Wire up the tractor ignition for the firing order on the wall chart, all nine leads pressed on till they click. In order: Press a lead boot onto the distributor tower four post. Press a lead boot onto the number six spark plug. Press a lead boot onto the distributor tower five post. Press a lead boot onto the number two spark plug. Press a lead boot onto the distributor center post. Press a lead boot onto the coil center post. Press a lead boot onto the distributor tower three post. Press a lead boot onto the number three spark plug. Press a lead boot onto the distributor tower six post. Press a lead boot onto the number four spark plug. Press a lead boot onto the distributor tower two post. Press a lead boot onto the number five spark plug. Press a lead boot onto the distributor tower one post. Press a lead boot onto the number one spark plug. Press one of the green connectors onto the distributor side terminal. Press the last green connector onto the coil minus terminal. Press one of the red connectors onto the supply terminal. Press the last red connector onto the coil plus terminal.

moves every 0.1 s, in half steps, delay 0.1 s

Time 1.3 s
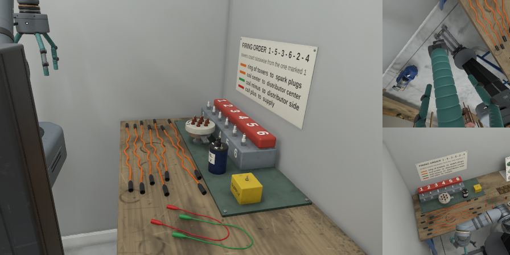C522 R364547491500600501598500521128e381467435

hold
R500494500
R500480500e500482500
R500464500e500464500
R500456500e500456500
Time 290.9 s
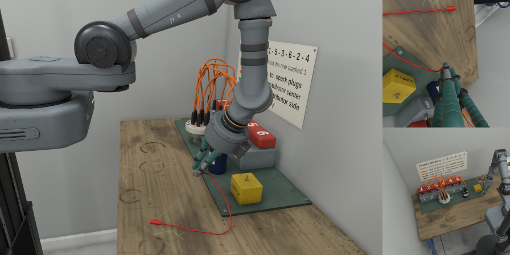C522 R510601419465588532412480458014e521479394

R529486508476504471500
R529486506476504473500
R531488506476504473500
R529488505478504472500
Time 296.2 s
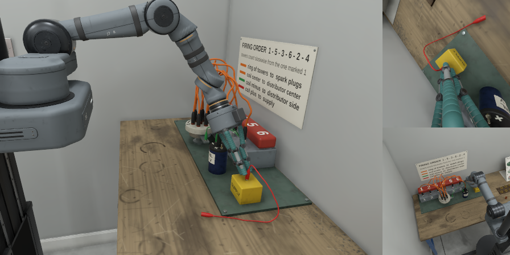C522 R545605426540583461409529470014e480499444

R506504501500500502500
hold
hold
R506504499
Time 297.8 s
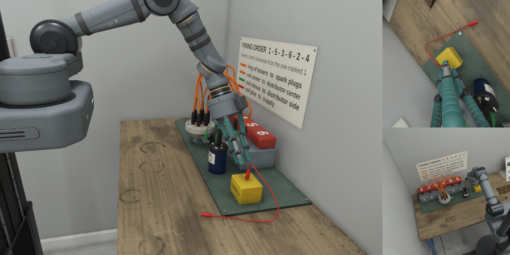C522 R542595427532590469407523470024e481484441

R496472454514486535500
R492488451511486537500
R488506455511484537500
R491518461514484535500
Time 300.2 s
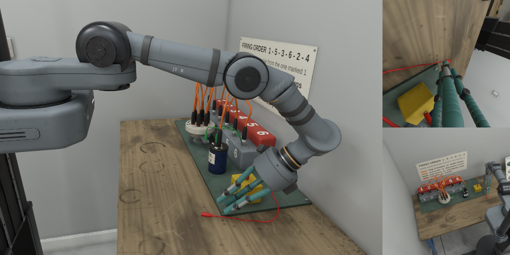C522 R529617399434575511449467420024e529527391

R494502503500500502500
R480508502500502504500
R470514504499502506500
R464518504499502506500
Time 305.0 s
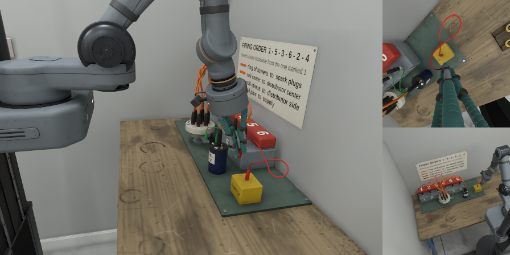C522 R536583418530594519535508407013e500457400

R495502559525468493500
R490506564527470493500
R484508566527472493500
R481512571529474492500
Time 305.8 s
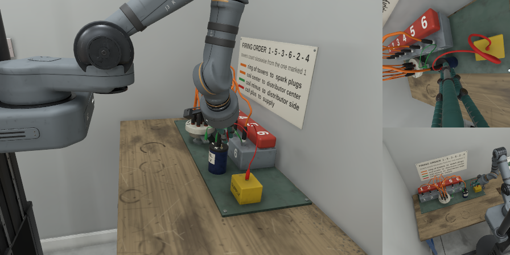C522 R531586446523574564570533437013e515473399

R493532521
R500526504
hold
hold
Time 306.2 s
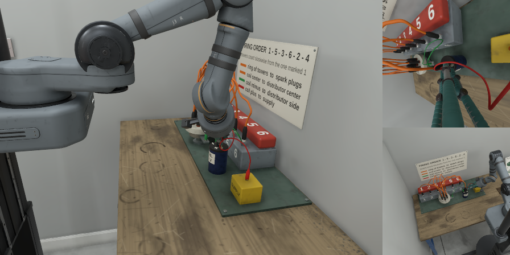C522 R528591453520568571574537444013e521483402

hold
hold
hold
hold
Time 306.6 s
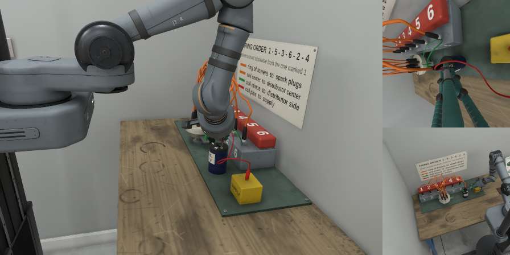C522 R528592453520568571574537444013e521483402

R500500500500500498500
hold
hold
hold
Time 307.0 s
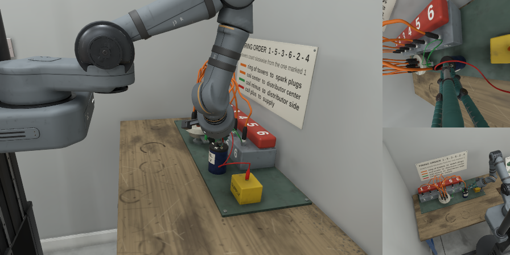C522 R528592453521568571574536444013e521483402

hold
hold
hold
hold
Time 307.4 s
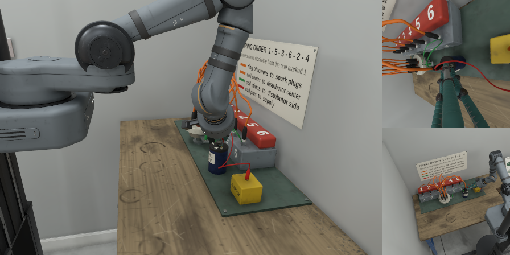C522 R528592453520568571574536444013e521483402

hold
R500504498
R500506496
R502506498
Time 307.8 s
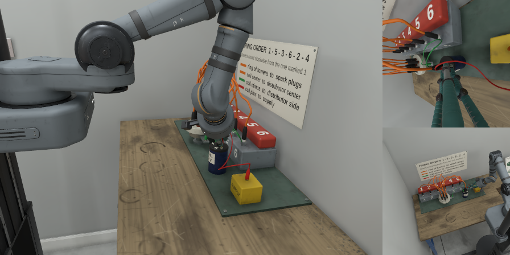C522 R528592453520568571574537444013e521484402

R502504502
R502506504
R503506506
R501508506
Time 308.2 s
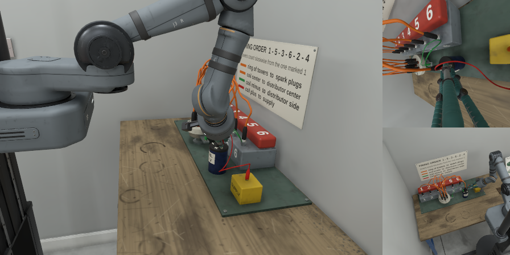C522 R529593452521567571574537444013e522485402

R499508506
R498508502
R498508498
R500510498
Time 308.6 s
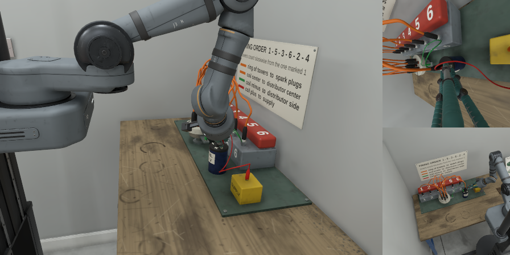C522 R529593453521567571574536444013e522485402

R504510500
R504510503
R503510506
R502512504
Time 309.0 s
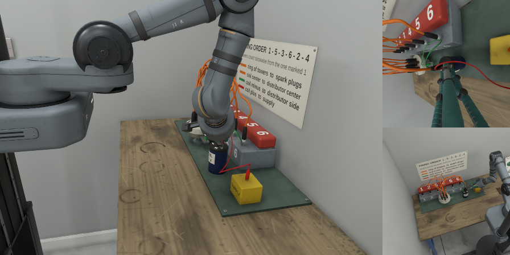C522 R529593453520567572575537445013e522486401

R500512502
R500514502
hold
hold
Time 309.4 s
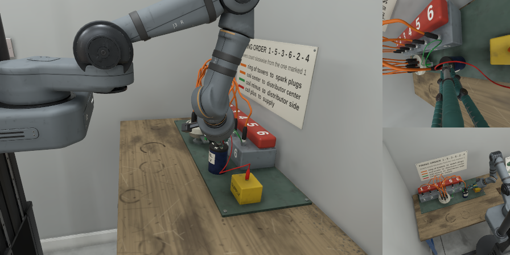C522 R529593453521566572575537445013e523486401

R500506502
R500500502
R498498500
R494496499
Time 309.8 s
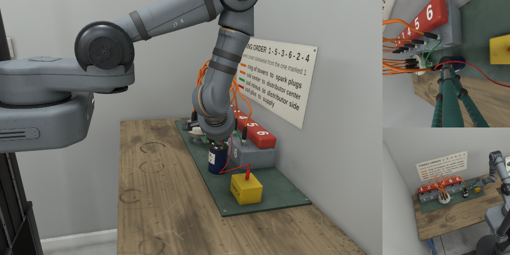C522 R529593453520568571574537444013e522485402

R496500499
R500504502
R504506503
R504506503
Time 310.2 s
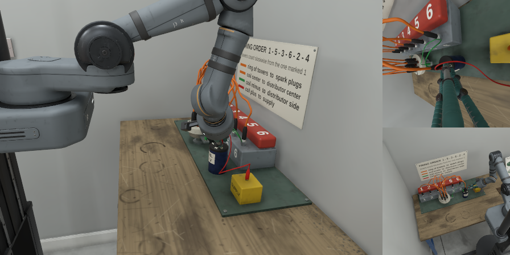C522 R528593453520567571574537444013e522485402

R502506504
R500508504
R498508502
R500508498
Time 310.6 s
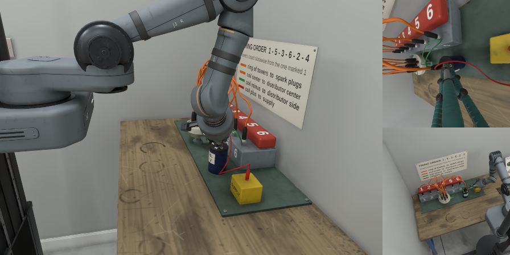C522 R528593453521567571574536444013e522485402

R502508498
R504508500
R504510501
R505510505
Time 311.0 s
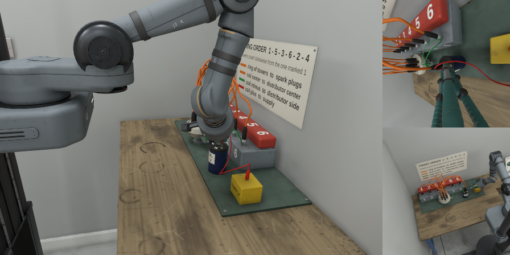C522 R528593453520567572575537445013e522486402

R502510504
R502512502
hold
hold
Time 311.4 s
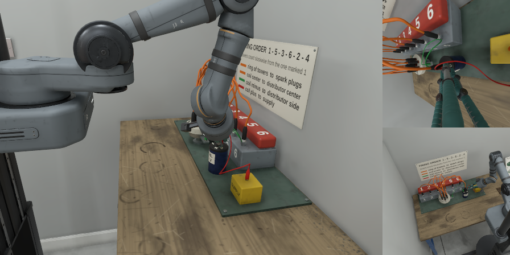C522 R528593453521567572575537445013e522486402

R502506502
R502498502
hold
R500498502
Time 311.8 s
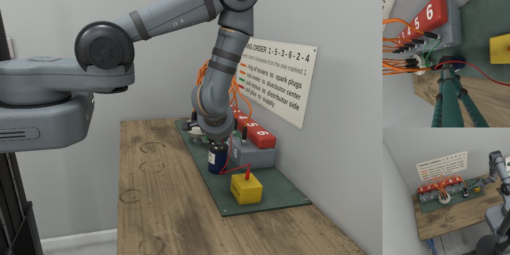C522 R528593453520568571574537444013e522485402

hold
R502502502
R504506503
R502506504
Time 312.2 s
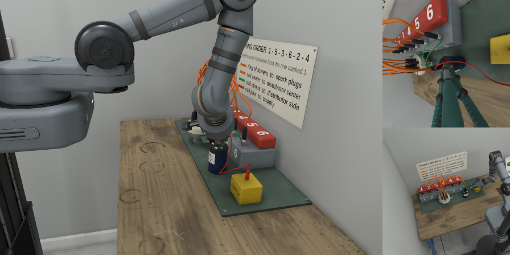C522 R529593453521568571574536444013e522484402

R500506502
R498506502
R496506500
R498506496
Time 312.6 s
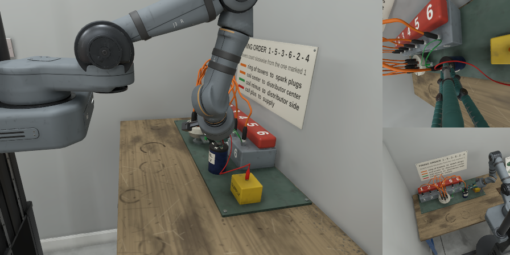C522 R529593453521568571574536444013e522485403

R501502496
R504502498
R504502501
R504502503
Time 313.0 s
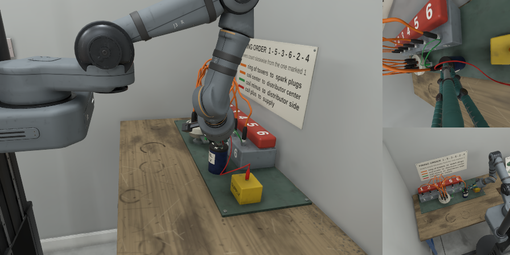C522 R529594453520567571574537444013e522486402

R502502502
R500504500
hold
hold
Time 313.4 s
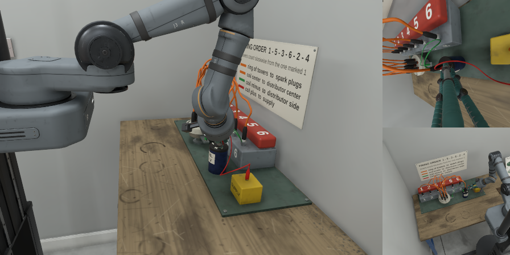C522 R529594453521567571574537444013e522486403

hold
R500510504
R501518506
R503520508
R503524510
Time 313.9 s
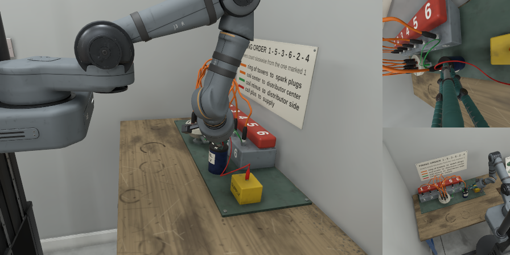C522 R529595453521567571574536444013e523487403

R501530510
R501530510
R503530510
R505530509
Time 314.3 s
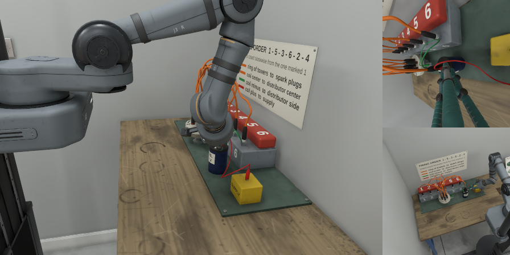C522 R529596453522565573575537445013e524491402

R505530511
R504528514
R503520510
R501514506
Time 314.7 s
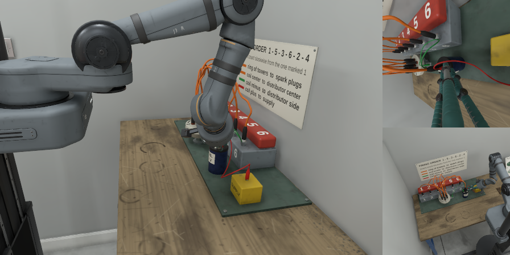C522 R529596453521565573575537445014e525491402

R500508502
R500502502
hold
R500502502
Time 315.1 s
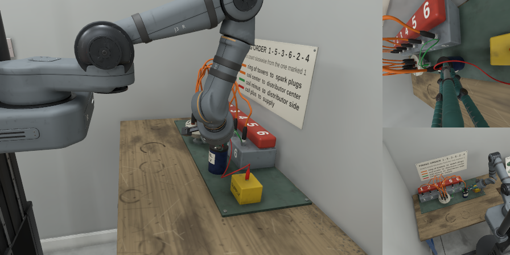C522 R529596453521567571574537444013e524489403

hold
hold
R500502500500500500510
hold
hold
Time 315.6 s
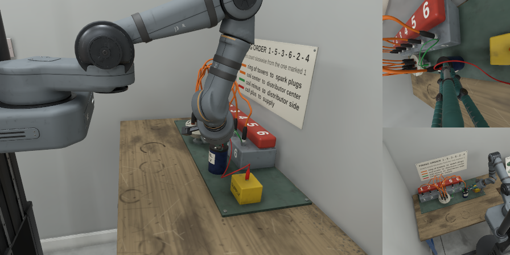C522 R529596453521567571574537444014e524489403

hold
hold
hold
R497494494
R494480481
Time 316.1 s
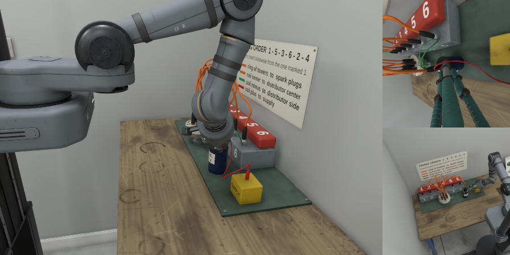C522 R529597453521567571574537444023e524489403

R488460467498500502500
R480442456494502503500
R479444460490502503527
R483460476488502503500e437432492
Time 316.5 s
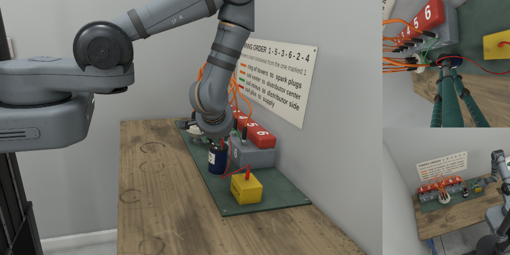C522 R526589447521569569573536442024e520480397

R487474490487502506500e432444504
R487474492487504506500e434446502
R487472490485504506500e440446501
R483466492477506509500e424436507
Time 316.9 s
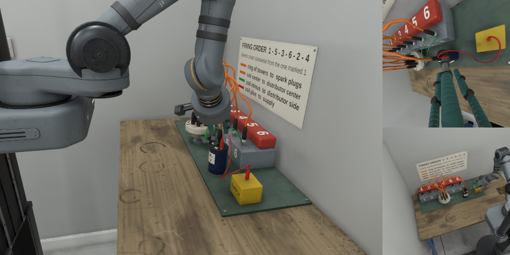C522 R523581443520576562571533438046e507467396

R481458492471506512500e410432505
R479454496475506509500e413440501
R483454496479506507500e427454499
R490462497486504504500
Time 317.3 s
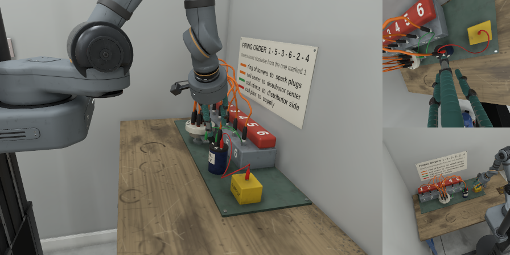C522 R519573441517587547566526429051e490453396

R496474499492502501500
R496488500
hold
R500500500
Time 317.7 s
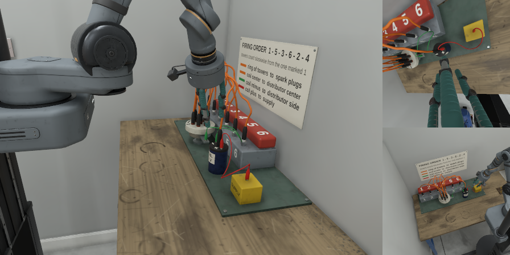C522 R517567441516590541564521426051e481448396

hold
hold
hold
hold
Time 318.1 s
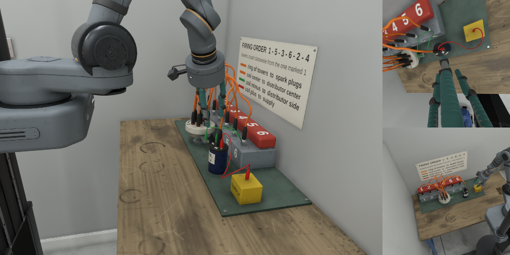C522 R517566441516590541564522426051e481448396

hold
hold
hold
hold
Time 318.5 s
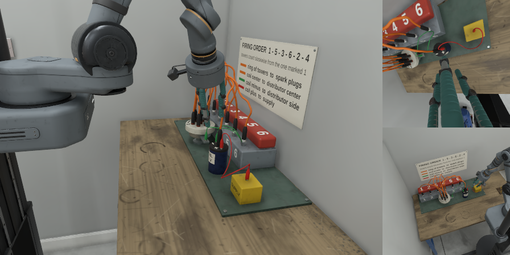C522 R517567441516590541564522426050e481448396

hold
